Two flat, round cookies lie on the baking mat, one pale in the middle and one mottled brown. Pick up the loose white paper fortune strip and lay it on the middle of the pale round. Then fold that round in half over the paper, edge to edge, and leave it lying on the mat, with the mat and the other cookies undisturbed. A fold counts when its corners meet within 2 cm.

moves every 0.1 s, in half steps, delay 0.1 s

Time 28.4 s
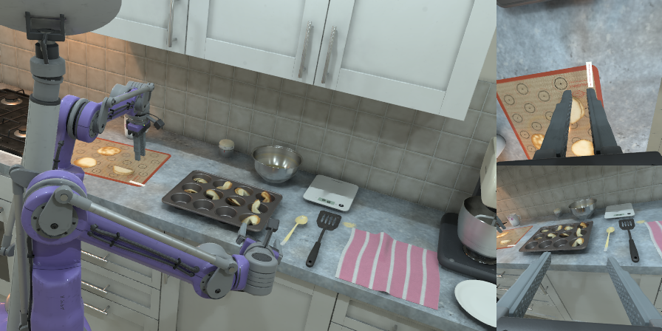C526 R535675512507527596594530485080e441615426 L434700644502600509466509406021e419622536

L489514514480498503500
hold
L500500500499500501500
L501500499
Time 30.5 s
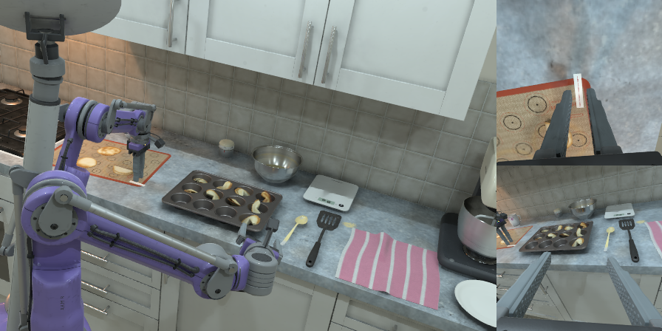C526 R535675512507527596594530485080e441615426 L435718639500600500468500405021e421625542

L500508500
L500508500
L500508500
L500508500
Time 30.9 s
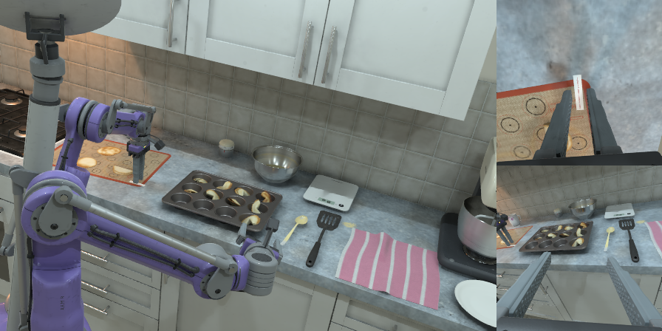C526 R535675512507527596594530485080e441615426 L435720639500600500468500405021e421626542

L500508500
L500508500
L500508500
L500508500
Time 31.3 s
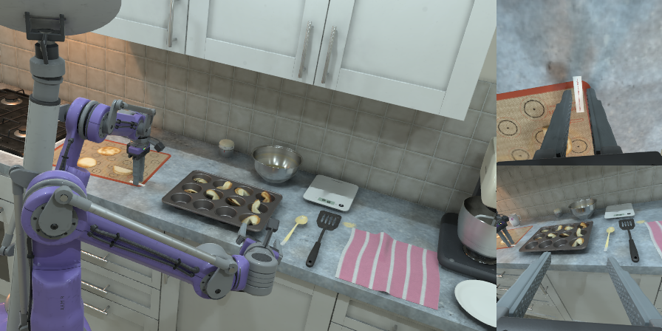C526 R535675512507527596594530485080e441615426 L435722640500600500468500405021e421626543

L500506500
L500506500
L500500500
hold
hold
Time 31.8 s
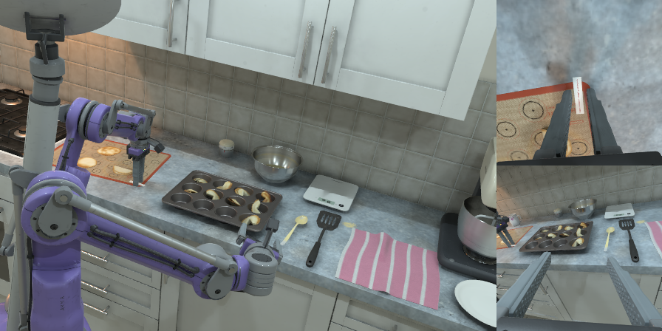C526 R535675512507527596594530485080e441615426 L435723639500600500468500405021e421626543

hold
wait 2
L500500500500500500497
hold
L500500500500500500497
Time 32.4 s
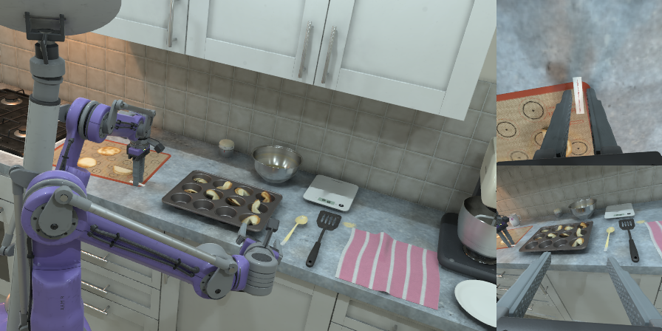C526 R535675512507527596594530485080e441615426 L435723639500600500468500405018e421626543

hold
L500500500500500500497
hold
L500500500500500500497
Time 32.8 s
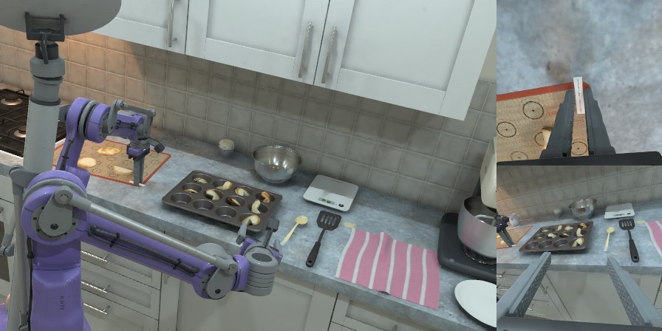C526 R535675512507527596594530485080e441615426 L435723640500600500468500405013e421626543

L500502500
L500504500500500500497
hold
L500504500500500500497
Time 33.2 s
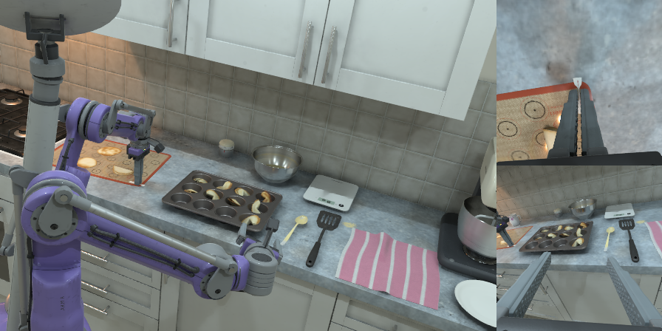C526 R535675512507527596594530485080e441615426 L435723639500600500468500405003e421626543

hold
hold
hold
L500492500
L500482500
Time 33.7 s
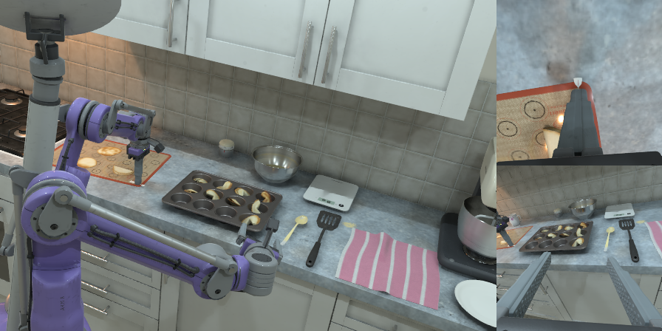C526 R535675512507527596594530485080e441615426 L435723639500600500468500405000e421626543

L500474500
L500472500
L500482500
hold
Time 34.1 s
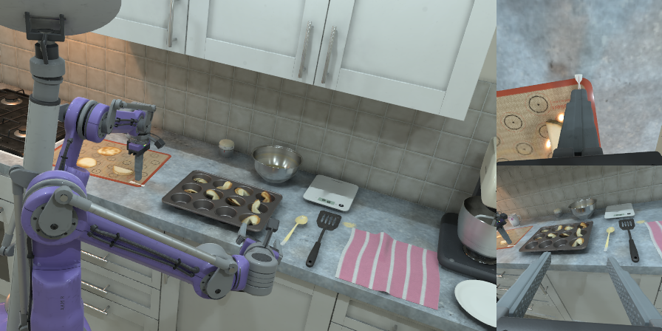C526 R535675512507527596594530485080e441615426 L435718639500600500468500405000e421625541

hold
L500510500500500500519
L500520500
L500524500
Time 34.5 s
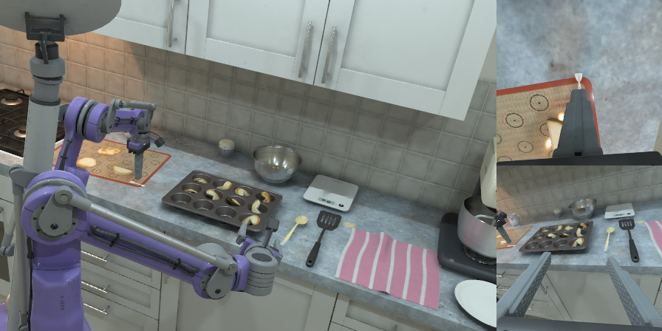C526 R535675512507527596594530485080e441615426 L435718639500600500468500405000e421625541

L500522500
L500516500
L500510500
hold
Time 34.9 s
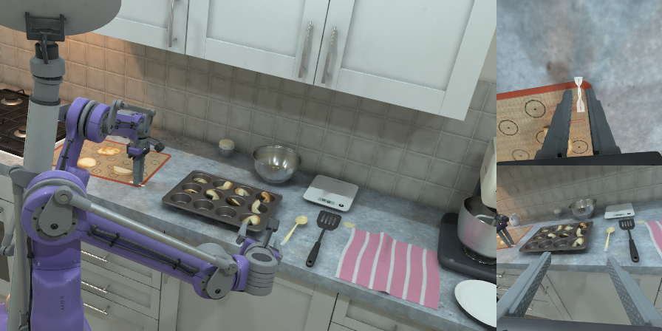C526 R535675512507527596594530485080e441615426 L435722639500600500468500405019e421626543

hold
L500502500
L500504500
hold
hold
L500506500
hold
hold
L500506500500500500497
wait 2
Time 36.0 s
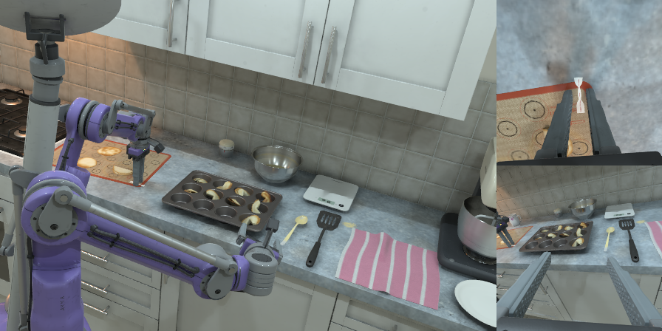C526 R535675512507527596594530485080e441615426 L435723639500600500468500405017e421626543

L500506500500500500497
hold
L500506500500500500497
hold
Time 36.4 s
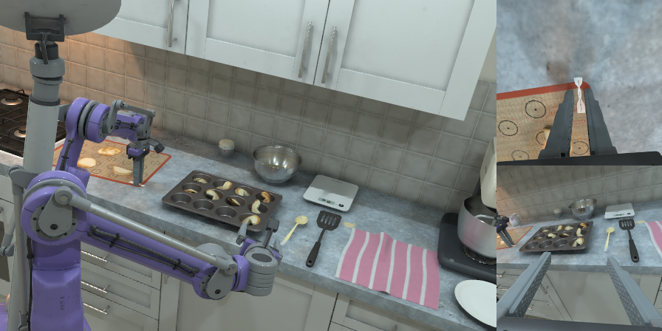C526 R535675512507527596594530485080e441615426 L435723639500600500468500405013e421626543

L500506503500500500497
hold
L501506501500500500497
hold
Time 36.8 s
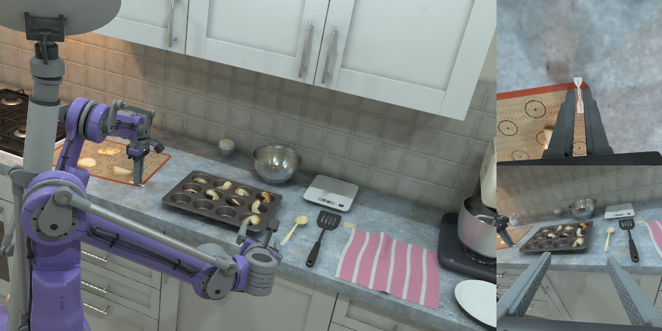C526 R535675512507527596594530485080e441615426 L435723639500600500468500405007e421626543

L500506500
L500506500500500500497
hold
hold
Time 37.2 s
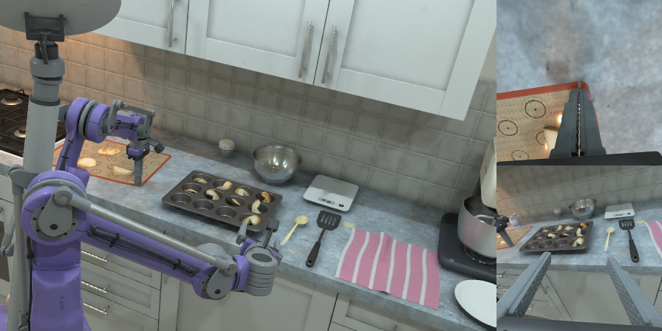C526 R535675512507527596594530485080e441615426 L435723639500600500468500405002e421626543

hold
hold
hold
hold
hold
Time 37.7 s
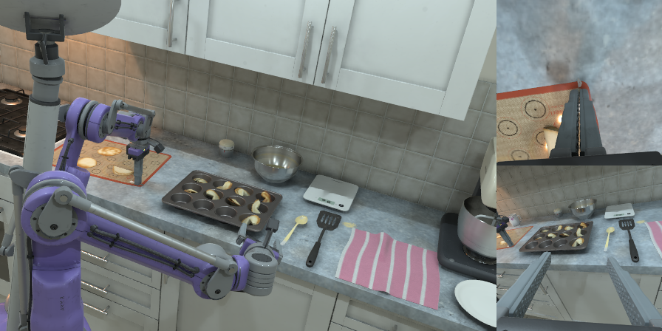C526 R535675512507527596594530485080e441615426 L435723639500600500468500405002e421626543

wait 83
R480504517499498499460 L499484504503506500500
R458508537500494497460 L496462504507514499500
R438512554499492496460 L489454506511528500500
R427516563499490496460 L485456510516544501500
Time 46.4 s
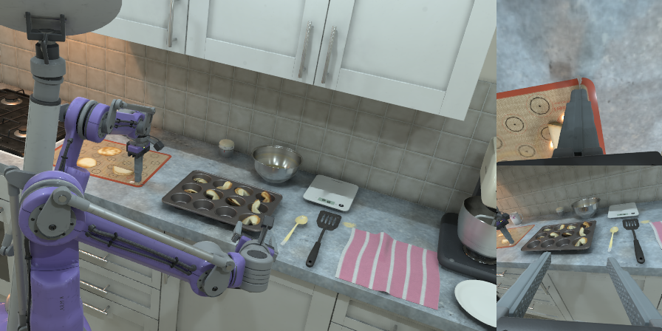C526 R529677517504527596595529488072e439615424 L434718640501600504461503408000e420624539

R424516566497488494460 L482462513517552503500
R451510541499492496460 L487478510511536503500
R483504514501498499464 L494494503
R499502501500500500500
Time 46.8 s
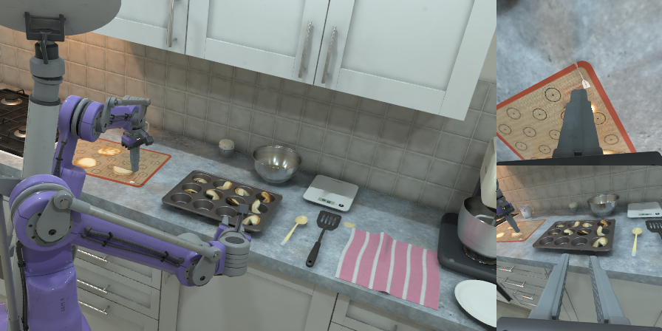C526 R516679528500528596596526493014e438615421 L431711642501599513436511424000e419622534

R501500499
hold
R499500501
L500500500
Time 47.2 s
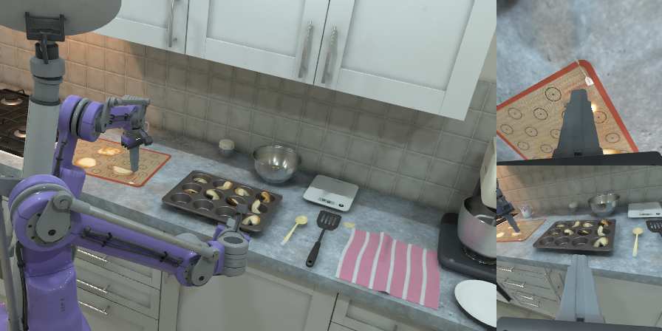C526 R516679528500528596596526493000e438615421 L431711642501599513436511424000e419622534

hold
hold
hold
hold
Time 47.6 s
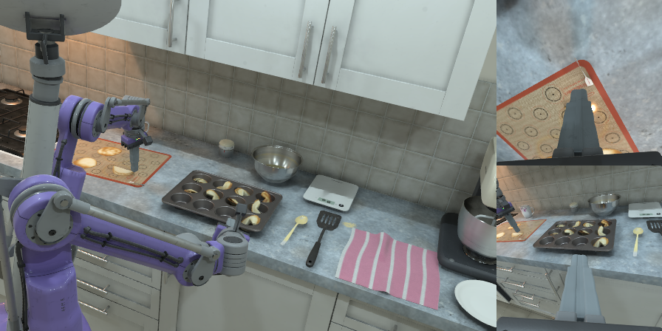C526 R516679528500528596596526493000e438615421 L431711642501599513436511424000e419622534

hold
hold
L504504496497492500519
L511508491493482499500
L514512489490474499500
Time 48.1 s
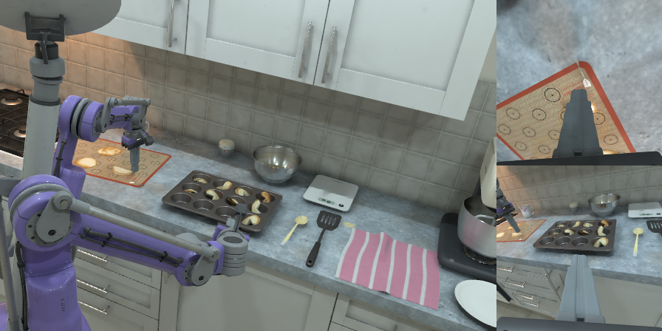C526 R516679528500528596596526493000e438615421 L432712641501599511441509419010e420622535

L515516487490470499500
L517516486489468500500
L515516487489468500500
L513520490492474500500
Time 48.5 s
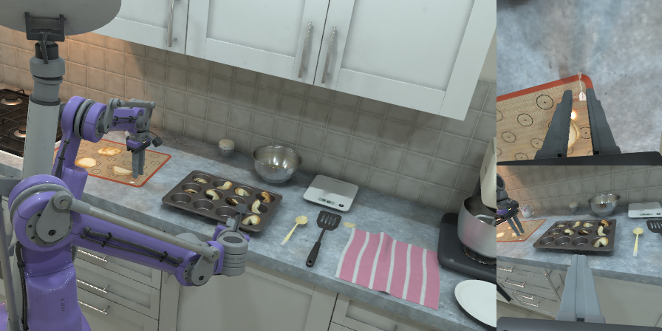C526 R516679528500528596596526493000e438615421 L435715638500600503462502408019e421624538

L510524493496484499500
L506526494497492500500
L503526497
L500520500
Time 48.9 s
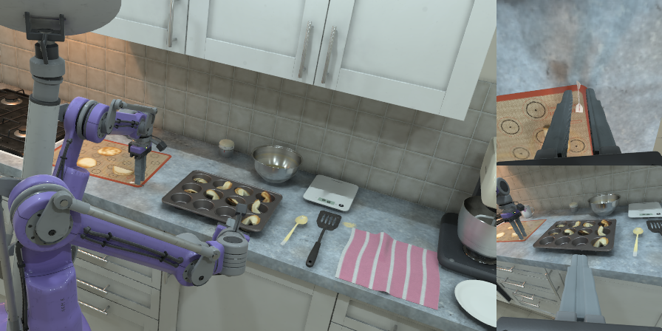C526 R516679528500528596596526493000e438615421 L437720637499600500469500405019e421624540

L500514500
hold
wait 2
L499500501500500500497
hold
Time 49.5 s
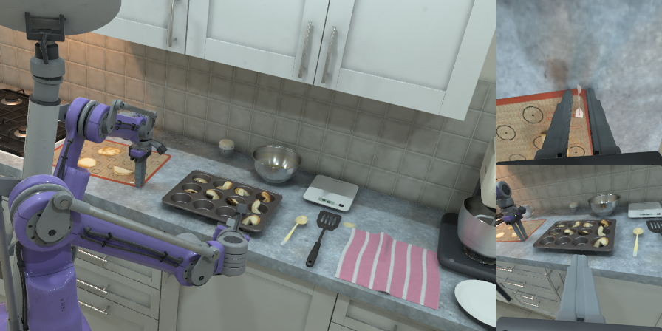C526 R516679528500528596596526493000e438615421 L437723637499600500469500405019e422625541

L500500500
hold
L500500500500500500497
hold
